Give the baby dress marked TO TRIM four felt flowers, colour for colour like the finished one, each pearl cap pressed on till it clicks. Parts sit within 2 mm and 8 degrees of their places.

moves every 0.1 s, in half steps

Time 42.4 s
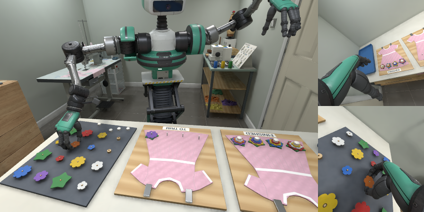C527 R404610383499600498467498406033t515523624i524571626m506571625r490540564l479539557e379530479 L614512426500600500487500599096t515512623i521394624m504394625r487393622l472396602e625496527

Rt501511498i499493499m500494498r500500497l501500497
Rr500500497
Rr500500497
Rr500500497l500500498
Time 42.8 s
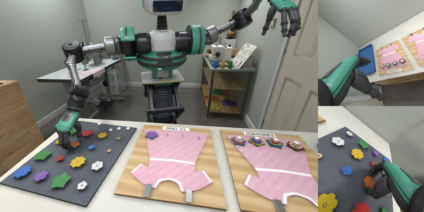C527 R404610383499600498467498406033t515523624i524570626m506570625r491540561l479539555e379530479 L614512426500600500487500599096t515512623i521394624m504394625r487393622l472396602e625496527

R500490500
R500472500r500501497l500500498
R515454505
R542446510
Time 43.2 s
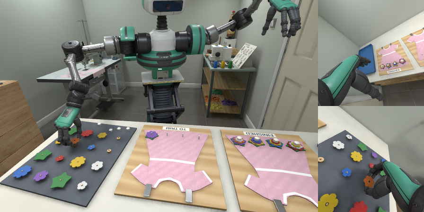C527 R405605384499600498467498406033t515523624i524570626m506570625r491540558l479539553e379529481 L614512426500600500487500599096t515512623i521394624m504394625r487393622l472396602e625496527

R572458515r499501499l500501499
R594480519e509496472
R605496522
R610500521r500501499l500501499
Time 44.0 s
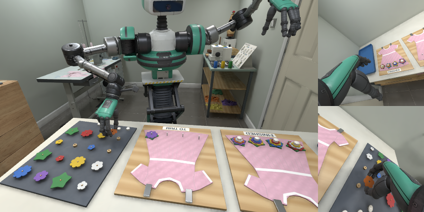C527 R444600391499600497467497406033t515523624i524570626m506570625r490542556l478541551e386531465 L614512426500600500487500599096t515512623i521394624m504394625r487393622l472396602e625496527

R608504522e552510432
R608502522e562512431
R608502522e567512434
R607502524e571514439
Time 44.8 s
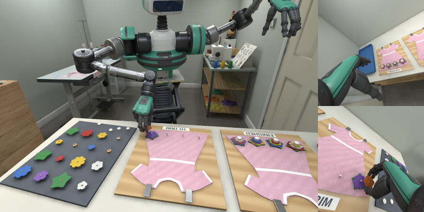C527 R482601398499600497467497406033t515523624i524570626m506570625r490543556l478542551e409535444 L615512426500600500487500599096t515512623i521394624m504394625r487393622l472396602e625496527

hold
R499500501
hold
hold
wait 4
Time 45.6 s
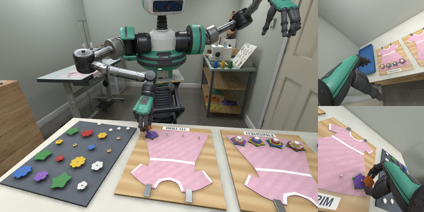C527 R482601399499600497467497406033t515523624i524570626m506570625r490543556l478542551e409536443 L614512426500600500487500599096t515512623i521394624m504394625r487393622l472396602e625496527

R510506499
R520514495
R526518495
R524518494
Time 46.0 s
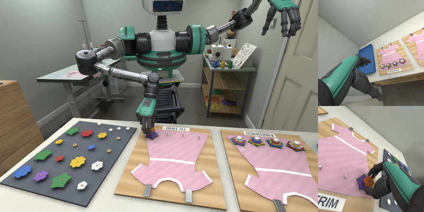C527 R486604398499600498467497406033t515523624i524570626m506570625r490543556l478542551e413537442 L614512426500600500487500599096t515512623i521394624m504394625r487393622l472396602e625496527

R513514496
R503510497
R496506498
R494506497
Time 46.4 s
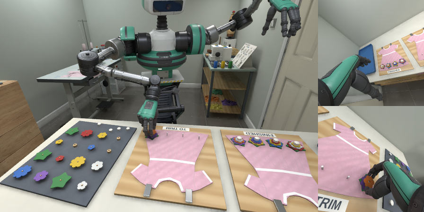C527 R486606397499600497467497406033t515523624i524570626m506570625r490543556l478542551e414538441 L614512426500600500487500599096t515512623i521394624m504394625r487393622l472396602e625496527

R496506498
R500506500
hold
hold
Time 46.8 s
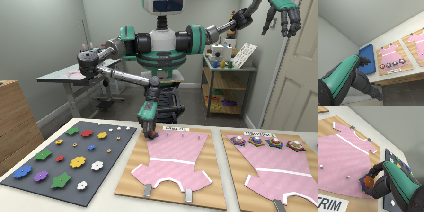C527 R486607397499600497467497406033t515522624i524570626m506570625r490543556l478542551e414539441 L614512426500600500487500599096t515512623i521394624m504394625r487393622l472396602e625496527

hold
R500500500
R500504500t501508498i499494498m500496499
Rt500503500i500498500m500499500
Rt500499500i500501500m500501500
Rt500499500i500502500m500502500
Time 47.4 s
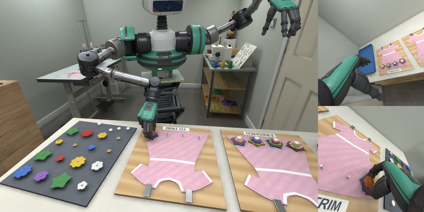C527 R486608397499600497467497406035t515521624i524570626m506571625r490543556l478542551e414539441 L614512426500600500487500599096t515512623i521394624m504394625r487393622l472396602e625496527

Rt500499500i500502500m500502500
Rt500498500i500503500m500503500
Rt500495500i500506500m500505500r500499501l500499501
Rt500494500i500505500r500499502l500500503
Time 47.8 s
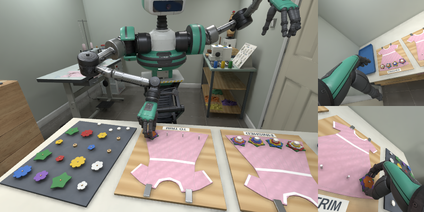C527 R486608397499600497467497406038t515520624i524573626m506573625r490543556l478542551e414539441 L614512426500600500487500599096t515512623i521394624m504394625r487393622l472396602e625496527

Rt500496500r500498506l500499504
Rt500499500r500499504l501497504
Rt500501500r500498506l501498505
Ri499500500r500499505l500500503
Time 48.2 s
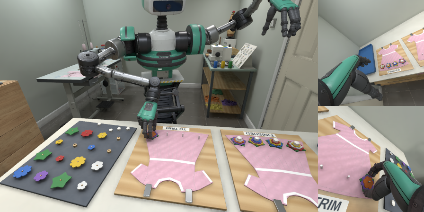C527 R486608397499600497467497406047t515516624i524577626m506577625r490541561l478539556e414539441 L614512426500600500487500599096t515512623i521394624m504394625r487393622l472396602e625496527

Rl500500503
hold
Rr500500501
hold
R499488501
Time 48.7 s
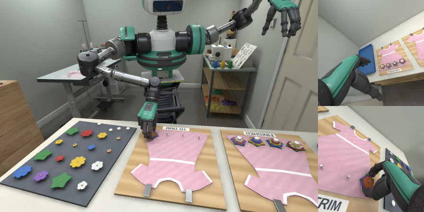C527 R486608397499600497467497406046t515516624i523577626m506577625r490540566l478539559e414539441 L614512426500600500487500599096t515512623i521394624m504394625r487393622l472396602e625496527

R497470500
R486458483t500505500i500495500m500495500
R466458458
R444470434t500505500i500494500m500495500
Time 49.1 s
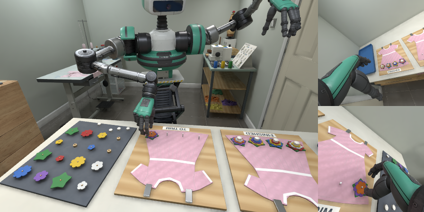C527 R482600392499600497467497406038t515520624i523573626m506573625r490540566l478539559e412535442 L615512426500600500487500599096t515512623i521394624m504394625r487393622l472396602e625496527

R433486420t500501500i500499500m500499500
R428496414t501505499i500497499m500498499r500500499l501500499
R428498414t500499500i500499500m500499500r500500501l501500500
R428498414t500504500i500497500m500498500r499500500
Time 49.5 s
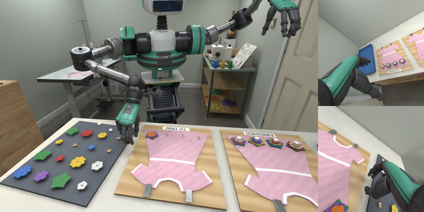C527 R467599375499600498467498406033t515523624i523570625m506571625r490540566l479539559e406533445 L614512426500600500487500599096t515512623i521394624m504394625r487393622l472396602e625496527

R428500414t500500501i501500500m500500501r500500501l500500501
R428500414497502500500
R429498415t500499500i500501500
R431498414
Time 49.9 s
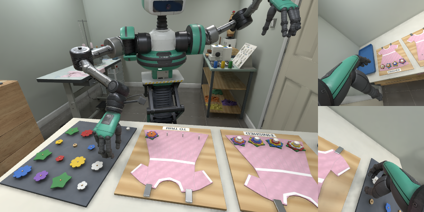C527 R452599357499600498466497406033t515523625i524570625m506571626r490540566l479539560e406533445 L614512426500600500487500599096t515512623i521394624m504394625r487393622l472396602e625496527

R431500414
R429504415
R432510418
R442516429497500500500
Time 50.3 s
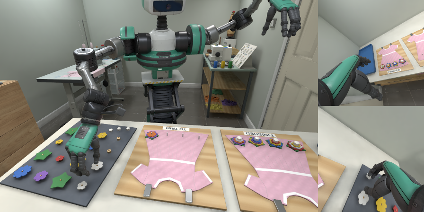C527 R438601341499600498466497406033t515523624i523571625m506571626r490540566l479539560e411534442 L614512426500600500487500599096t515512623i521394624m504394625r487393622l472396602e625496527

R459522448
R477520469
R492512488
hold
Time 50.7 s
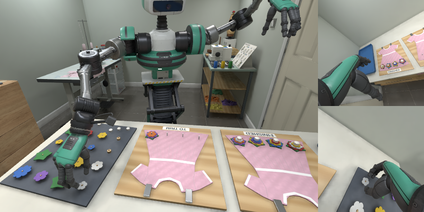C527 R433604335499600497467497406033t515523624i523571625m506571626r490540566l479539560e417536439 L614512426500600500487500599096t515512623i521394624m504394625r487393622l472396602e625496527

hold
R500500500
hold
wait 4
R502512496
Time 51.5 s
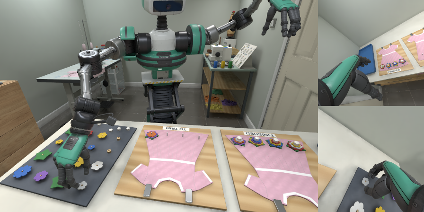C527 R434604335499600497466496406033t515523624i523571625m506571626r490540566l479539560e417537439 L614512426500600500487500599096t515512623i521394624m504394625r487393622l472396602e625496527

R503526492
R503532492
R502526496
R500514500
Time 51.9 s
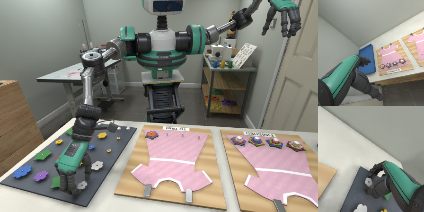C527 R434609334499600497467497406033t515523624i523571625m506571626r490540566l479539560e421539438 L614512426500600500487500599096t515512623i521394624m504394625r487393622l472396602e625496527

hold
R500500500
R500500500
Rt500505500i500495500m500494500
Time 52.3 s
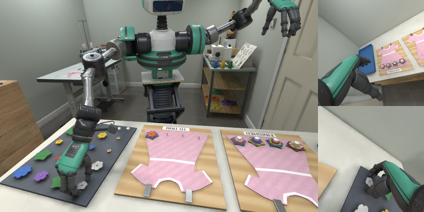C527 R434610334499600497466496406033t515523624i523571625m506571626r490540566l479539560e421540438 L614512426500600500487500599096t515512623i521394624m504394625r487393622l472396602e625496527

hold
Rt500505500i500495500m500494500
Rt500504500i500495500m500494500
Rt500499500i500495500m500499500
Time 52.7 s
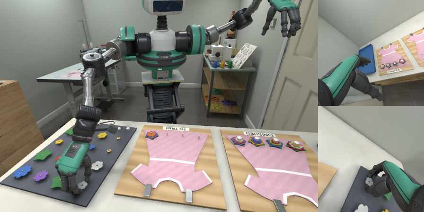C527 R434610334499600497466496406024t515527625i524565626m506565626r490540566l479539560e421540438 L614512426500600500487500599096t515512623i521394624m504394625r487393622l472396602e625496527

Ri500494500m500500499
Rt500505498i500499499m500497498r500500499
Rt501511498i499498499m500494498r500500497l500500498
Rt501511498l501500497
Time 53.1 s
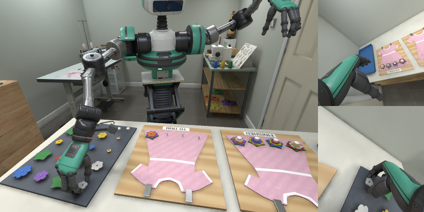C527 R434610334499600497466496406022t515527624i524564625m506564625r490540565l479539559e421540438 L614512426500600500487500599096t515512623i521394624m504394625r487393622l472396602e625496527

Ri499497499r500500497
Rt500508498r500500497l501501497
Ri500496498
Ri500496499r500500497l500500498
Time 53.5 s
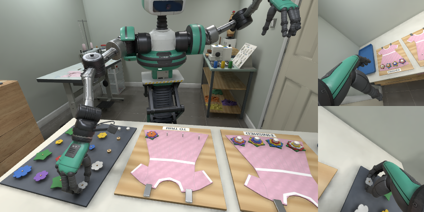C527 R434610334499600497466496406021t515528624i524564625m506564626r490540562l479540555e421540438 L614512426500600500487500599096t515512623i521394624m504394625r487393622l472396602e625496527

Rr500500497l500500498
hold
R500496500r500501498l500501498
R500480500
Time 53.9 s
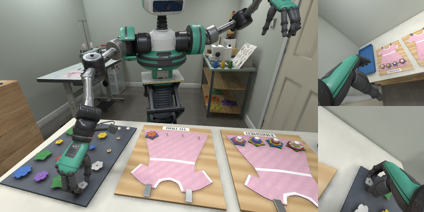C527 R434610334499600497466496406021t515528624i524564625m507564626r491540559l479540553e421540438 L614512426500600500487500599096t515512623i521394624m504394625r487393622l472396602e625496527

R504460504
R519448526r499501499l500501499
R536452551
R551470573
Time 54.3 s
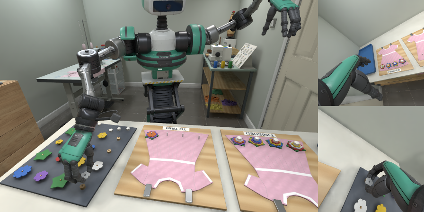C527 R438601338499600496466496406021t515528624i524564625m507564626r490541558l478541552e414535441 L614512426500600500487500599096t515512623i521394624m504394625r487393622l472396602e625496527

R562490584t501510498i499496499m500494498r500501499l500501499
R569502592t501511497i499495498
R569504592t501512497r500501499
R567504593r500501499
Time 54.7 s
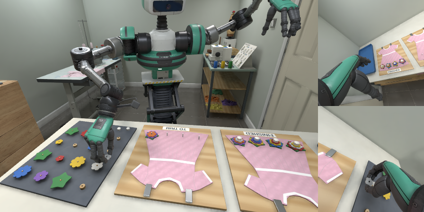C527 R451600355499600496466495406021t516528624i524563625m507564626r490542557l478542551e406533445 L614512426500600500487500599096t515512623i521394624m504394625r487393622l472396602e625496527

R567504593i499495499m499493497e490496507
R570504593e496494501
R569504592
R569506592
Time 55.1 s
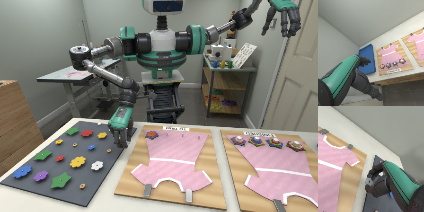C527 R465601374499600496466495406021t516528624i524563625m506563625r490543556l478542551e405533446 L614512426500600500487500599096t515512623i521394624m504394625r487393622l472396602e625496527

R568502590
R568504590
R565504587
R553504571
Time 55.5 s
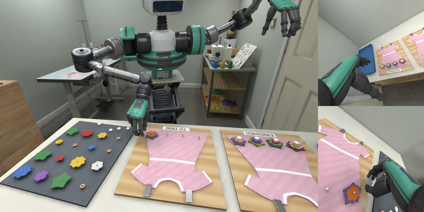C527 R477601389499600496466496406021t516528624i524563625m506563625r490543556l478542551e408535444 L614512426500600500487500599096t515512623i521394624m504394625r487393622l472396602e625496527

R538502549
R519502526
R505500509
hold
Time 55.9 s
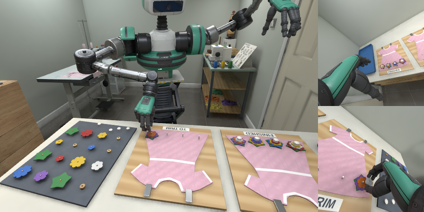C527 R484601398499600496466496406021t516528624i524563625m506563625r490543556l478542551e411536442 L614512426500600500487500599096t515512623i521394624m504394625r487393622l472396602e625496527

hold
hold
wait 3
R507506499
R514514498
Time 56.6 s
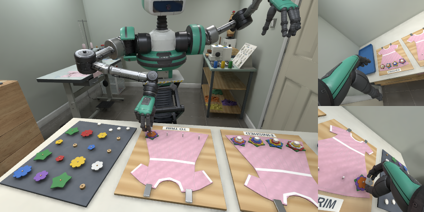C527 R484602398499600496466496406021t516528624i524563625m506563625r490543556l478542551e411536442 L614512426500600500487500599096t515512623i521394624m504394625r487393622l472396602e625496527

R518520499
R517518498
R509514497
R500508497
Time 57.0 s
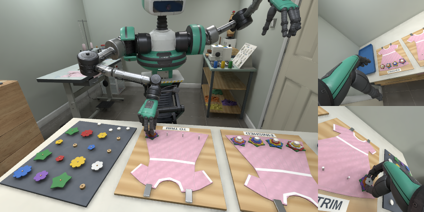C527 R487606397499600496466496406021t516528624i524563625m506563625r490543556l478542551e415538441 L615512426500600500487500599096t515512623i521394624m504394625r487393622l472396602e625496527

R494506497
R496506498
R497506500
R500506500t499511497m500494498
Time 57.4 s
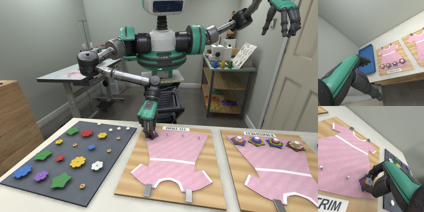C527 R486607397499600496466496406021t516528624i524563625m506563625r490543556l478542551e414538441 L614512426500600500487500599096t515512623i521394624m504394625r487393622l472396602e625496527

hold
hold
hold
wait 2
Rt500506499i499497499m500497499
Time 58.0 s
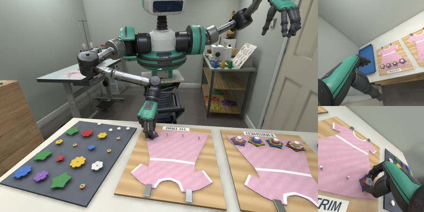C527 R486607397499600496466496406021t514528624i524563625m506564625r490543556l478542551e414539441 L614512426500600500487500599096t515512623i521394624m504394625r487393622l472396602e625496527

Rt501500500i500500501m500499500
Rt500499500i500501500m500501500
Rt500499500i500502500m500502500
Rt500498500i500503500m500503500
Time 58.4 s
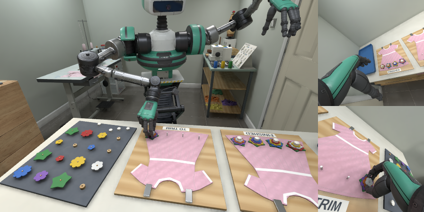C527 R486607397499600496466496406024t515526624i524564625m506565625r490543556l478542551e414539441 L614512426500600500487500599096t515512623i521394624m504394625r487393622l472396602e625496527

Rt500498500i500503500m500503500
Rt500495500i500505500m500507500r500498503l501498502
Rt500496500i500505500m500507500r500497504l500499503
Rt500498500r500499505l501498505
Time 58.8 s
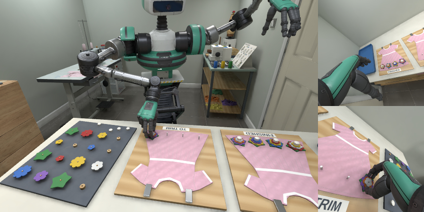C527 R486607397499600496466496406031t515523624i524569626m506569625r490542557l478541552e414539441 L614512426500600500487500599096t515512623i521394624m504394625r487393622l472396602e625496527

Rm500501500r500499503l500499503
hold
Rr500500502l500500502
Rm500499500r500500502
hold
Rr500500502l500500502
R499496501r500500502
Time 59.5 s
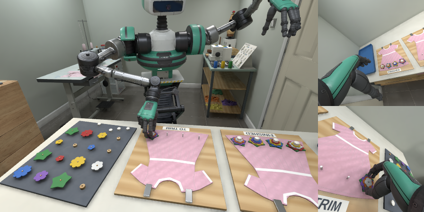C527 R486607397499600496466496406035t515522624i524571626m506572625r490540563l478540557e414539441 L614512426500600500487500599096t515512623i521394624m504394625r487393622l472396602e625496527

R497480500r500500502
R492464494t500498500i500503500m500503500r500500502
R468460475501504501500t500492500i500508500m500508500l501499501
R444466454501506501500t500487500i500513500m500513500
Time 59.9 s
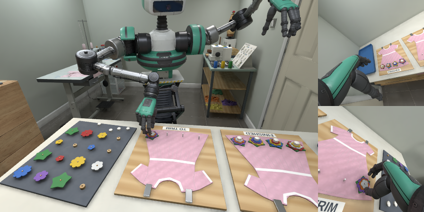C527 R485603396499600496466496406037t515521624i524573626m506573625r490540566l478540559e412536442 L614512426500600500487500599096t515512623i521394624m504394625r487393622l472396602e625496527

R423480438501510499500t500487500i500513500m500513500
R417492432501510499500
R413500430500510500500
R413500430500510500500
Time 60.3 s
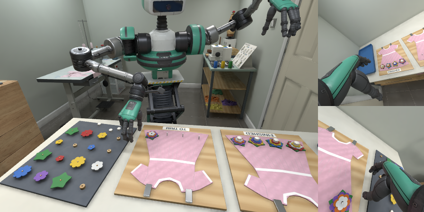C527 R468599382499600498460497409065t515507624i524587626m506587625r490540566l479539560e405533446 L614512426500600500487500599096t515512623i521394624m504394625r487393622l472396602e625496527

R413498430500510500500
R415498429500510500500
R413500430499510499500
R415500432499510499500
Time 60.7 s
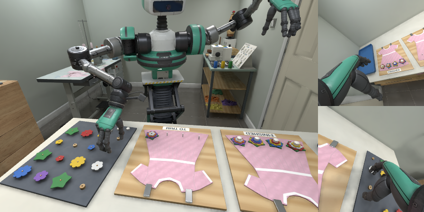C527 R450599368499600498453498412065t515507624i524587626m506587625r490540566l479539560e401533449 L614512426500600500487500599096t515512623i521394624m504394625r487393622l472396602e625496527

R415500432499510501500
R416498431499510501500
R416498431500512500500
R416500431500512500500
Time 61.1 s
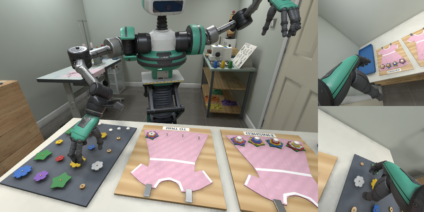C527 R435599356499600498448498415065t515507624i524587626m506587625r490540566l479539560e402533448 L614512426500600500487500599096t515512623i521394624m504394625r487393622l472396602e625496527

R417506432499510501500
R422514436497508500500
R439520450
R460520466
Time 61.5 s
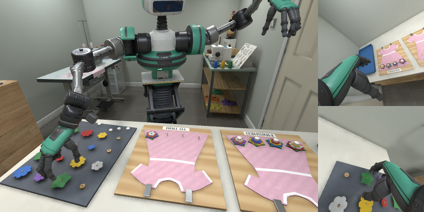C527 R418601343499600499442499418065t515507624i524587626m506587625r490540566l479539560e408535444 L614512426500600500487500599096t515512623i521394624m504394625r487393622l472396602e625496527

R482514484
R495506494
hold
hold
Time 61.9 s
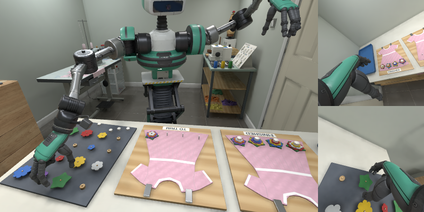C527 R414604340499600498442498418065t515507624i524587626m506587625r490540566l479539560e411536443 L614512426500600500487500599096t515512623i521394624m504394625r487393622l472396602e625496527

hold
hold
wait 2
R500512494
R499526490
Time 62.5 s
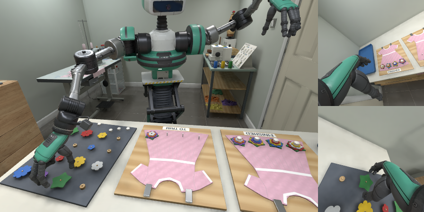C527 R414605339499600498442498418065t515507624i524587626m506587625r490540566l479539560e411536442 L614512426500600500487500599096t515512623i521394624m504394625r487393622l472396602e625496527

R502532493
R500526497
R500514500
R499506501
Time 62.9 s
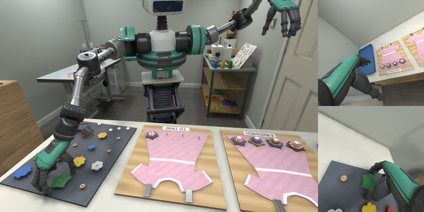C527 R414610339499600498442498418065t515507624i524587626m506587625r490540566l479539560e414539441 L614512426500600500487500599096t515512623i521394624m504394625r487393622l472396602e625496527

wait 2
Rt500503500i500499500m500497500
Rt500505500i500496500m500495500
hold
Rt500505500i500496500m500495500
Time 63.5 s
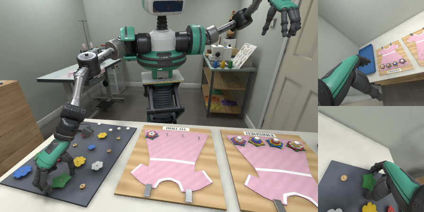C527 R414610339499600498442498418058t515510624i524584626m506583625r490540566l479539560e414539441 L614512426500600500487500599096t515512623i521394624m504394625r487393622l472396602e625496527

Rt500504500i500496500m500495500
Rt500504500i500495500m500495500
Rt500499500m501500500
Ri500500499m500499500
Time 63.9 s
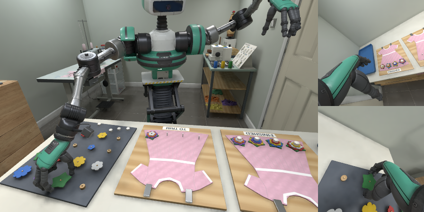C527 R414610339499600498442498418054t515511625i524580626m506580626r490540566l479539560e414539441 L614512426500600500487500599096t515512623i521394624m504394625r487393622l472396602e625496527

Rt501505499i500499499m500498499r500500499l500500499
Rt501511499i499497500m500495499r500500497l500500498
Rt501513499i499494500m500494499l501500497
Rr500500497
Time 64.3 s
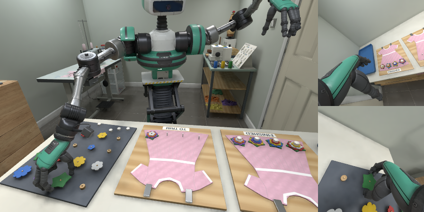C527 R414610339499600498442498418053t515513624i524580625m506580625r490540565l479539558e414539441 L614512426500600500487500599096t515512623i521394624m504394625r487393622l472396602e625496527

Rt500512499i500493499m500492499r500500497l501500497
Rr500500497
Rr500500497l500500498
Rm500493499r500500497l500500498
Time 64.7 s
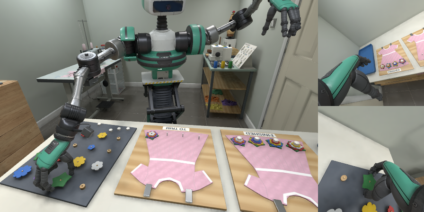C527 R414610339499600498442498418052t515513624i524579625m506579625r491540561l479539555e414539441 L614512426500600500487500599096t515512623i521394624m504394625r487393622l472396602e625496527

R500488500
R500470500r500501497l500501498
R512454508
R536446527500496500500
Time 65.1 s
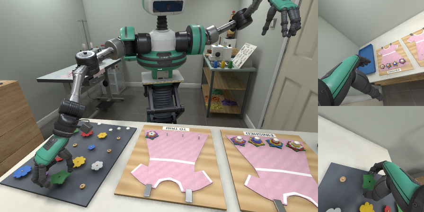C527 R414606339499600498442498419052t515513624i524579625m506579626r491540558l479540553e412537442 L614512426500600500487500599096t515512623i521394624m504394625r487393622l472396602e625496527

R559458546501494501500r499501499l500501499
R576478561501492501500e464478520
R587496567501492499500
R588502568501492499500r500501499l500501499
